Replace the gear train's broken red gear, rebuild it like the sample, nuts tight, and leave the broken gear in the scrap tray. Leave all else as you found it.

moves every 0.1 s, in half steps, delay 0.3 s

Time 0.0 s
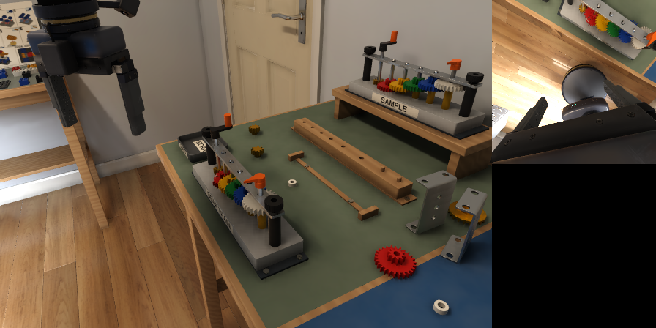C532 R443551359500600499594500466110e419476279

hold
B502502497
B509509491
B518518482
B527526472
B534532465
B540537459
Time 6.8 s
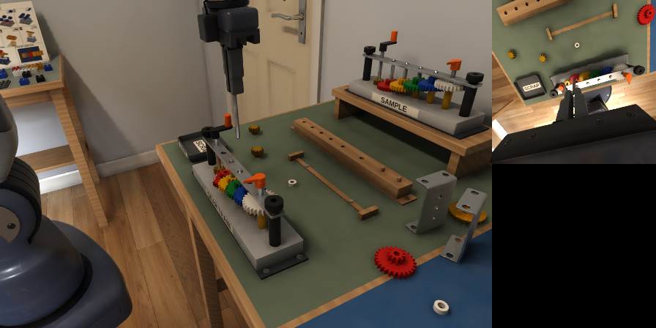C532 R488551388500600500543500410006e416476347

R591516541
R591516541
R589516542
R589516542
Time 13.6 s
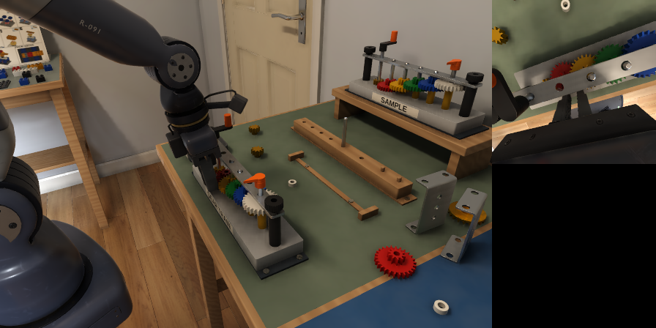C532 R473592380513599505540500408014e413476345

hold
R502500501
hold
hold
hold
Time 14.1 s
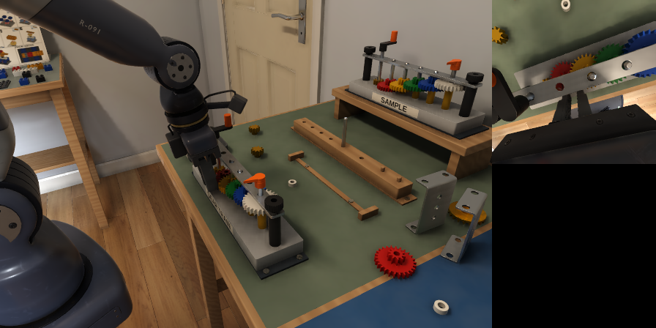C532 R473592380513599505540500408014e413476345

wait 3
R499498497
R497498496
R496498498
hold
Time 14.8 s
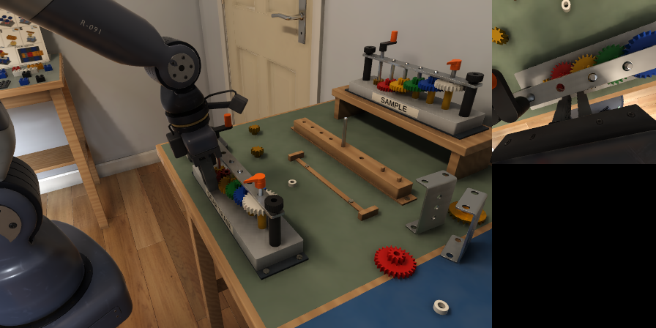C532 R474592380513599505540500408014e413476346

hold
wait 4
R500500500500500500486
hold
hold
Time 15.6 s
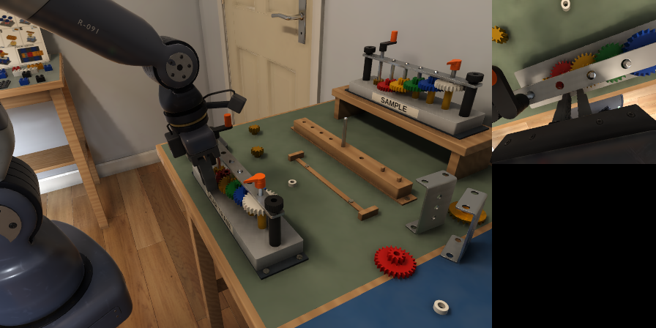C532 R473592380513599505540500408014e413476345

hold
R498500499500504500500
R496500500500512500500
R492500503499522502500
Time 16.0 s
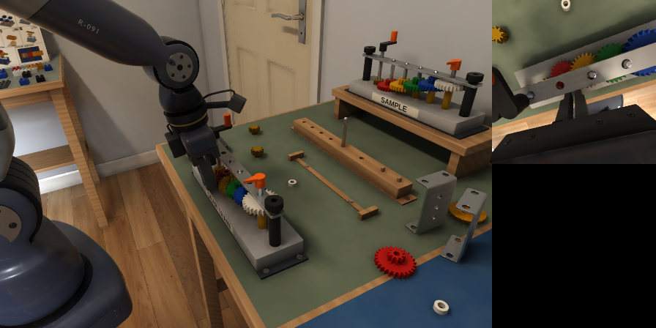C532 R473592380513599505540500408007e413476345

R490500507499532502500
R488500507499540502500
R488500507500542500500
R490500507500540500500
